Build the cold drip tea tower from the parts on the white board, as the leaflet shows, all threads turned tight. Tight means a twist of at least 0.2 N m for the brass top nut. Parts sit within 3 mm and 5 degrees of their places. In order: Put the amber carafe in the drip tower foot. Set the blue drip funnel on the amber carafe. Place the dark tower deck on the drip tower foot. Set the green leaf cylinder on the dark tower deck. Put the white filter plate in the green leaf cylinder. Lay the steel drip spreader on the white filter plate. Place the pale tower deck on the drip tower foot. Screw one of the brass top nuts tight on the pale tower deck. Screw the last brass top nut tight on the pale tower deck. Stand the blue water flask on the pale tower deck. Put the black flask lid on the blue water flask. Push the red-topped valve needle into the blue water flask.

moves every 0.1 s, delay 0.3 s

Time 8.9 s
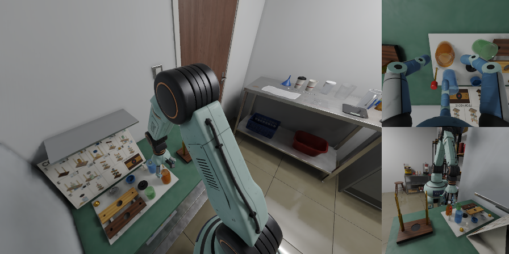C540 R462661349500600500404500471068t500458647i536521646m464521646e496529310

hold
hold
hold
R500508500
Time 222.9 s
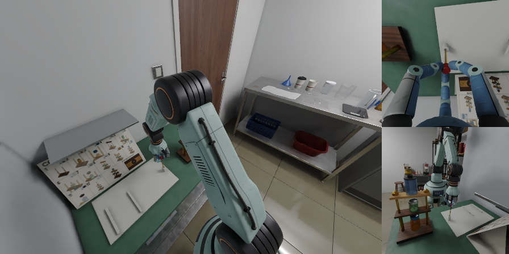C540 R455654366499600505402500479012t500487646i513508646m488507646e495531313

R518457520
R519457521
R519456522
R519456522
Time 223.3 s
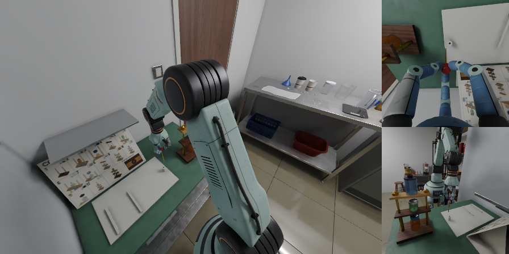C540 R460636371499600505402500479012t500487646i513508646m488507646e503525309

R519457521
R519456521
R518457521
R519456522
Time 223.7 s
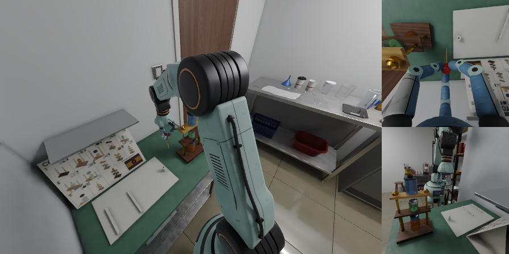C540 R468617380499600505402500479012t500487646i513508646m488507646e509522307

R520456522
R519456522
R519457521
R519458521
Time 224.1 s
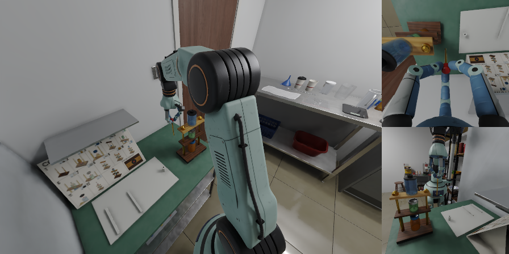C540 R477598390499600505402500479012t500487646i513508646m488507646e513522309

R518458521
R517462520
R515470517
R511482512
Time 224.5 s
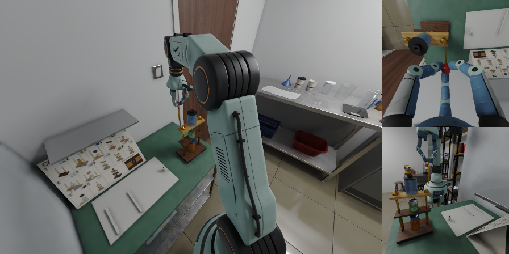C540 R485579399499600505402500479012t500487646i513508646m488507646e514525315

R505494507
R502500504
R501502502
hold
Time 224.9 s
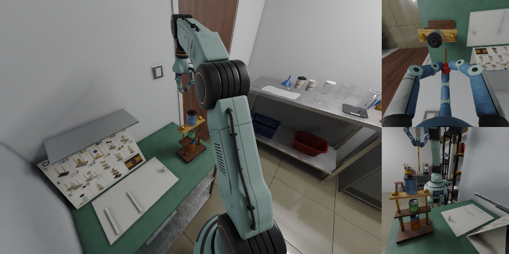C540 R491567405499600505402500479012t500487646i513508646m488507646e515530322

hold
hold
hold
hold
